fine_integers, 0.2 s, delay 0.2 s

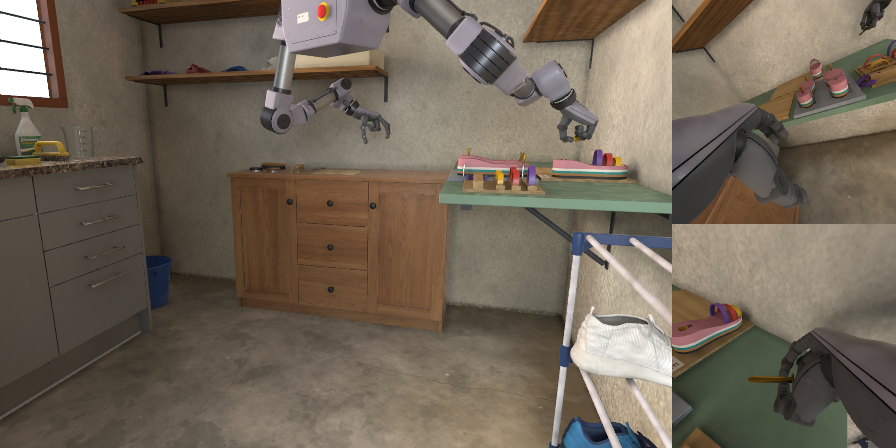R 458 -527 998, 30 22 -93, 64 -77 3, 0, tips 15 35 108, 21 54 109, 5 44 68, -11 41 61, -27 39 55. L 399 191 1003, 10 -26 -96, -80 55 -23, 74, tips 15 -2 125, 25 -91 126, 5 -91 125, -11 -40 66, -27 -38 59. Base. Camera -932 -1017 1049, 66 72 -22, 74 -68 0
45777,-52658,99804,-28095,-10163,-5551,0,1547,3538,10750,2149,5398,10910,500,4354,6778,-1148,4073,6071,-2732,3852,5484,39855,19110,100329,14063,-27369,4367,7393,1507,-204,12464,2451,-9089,12550,500,-9105,12542,-1129,-3979,6561,-2705,-3763,5916,0,0,0

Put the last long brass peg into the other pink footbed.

47383,-48045,100253,-28392,-14396,-5604,48,1581,3786,10632,2153,5238,10832,500,4354,6768,-1135,4082,6072,-2709,3859,5476,39858,19219,100355,14098,-27375,4354,7418,1505,-131,12462,2449,-9105,12549,500,-9120,12543,-1137,-3977,6569,-2709,-3762,5923,7,4,1
